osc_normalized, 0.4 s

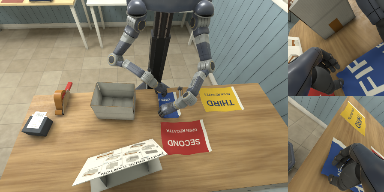R 369 -41 843, -1 0 -100, 0 100 0, 24, tips 15 27 124, 21 66 126, 4 66 126, -13 66 122, -28 69 110. L 545 -27 851, 0 0 -100, 0 100 0, 23, tips 15 -28 124, 21 -66 125, 4 -66 125, -13 -66 122, -27 -68 109. Base. Camera 973 -227 1745, -54 6 -84, 5 100 3

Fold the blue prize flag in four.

[0.085, -0.100, 0.165, 0.000, 0.000, 0.000, 0.50, 0.000, 0.000, 0.000, 0.000, 0.000, 0.000, 0.000, 0.000, 0.000, 0.000, 0.000, 0.000, 0.000, 0.000, 0.000, -0.016, 0.371, 0.105, 0.000, 0.000, 0.000, 0.52, 0.000, 0.000, 0.000, 0.000, 0.000, 0.000, 0.000, 0.000, 0.000, 0.000, 0.000, 0.000, 0.000, 0.000, 0.000, 0.000, 0.000, 0.000]
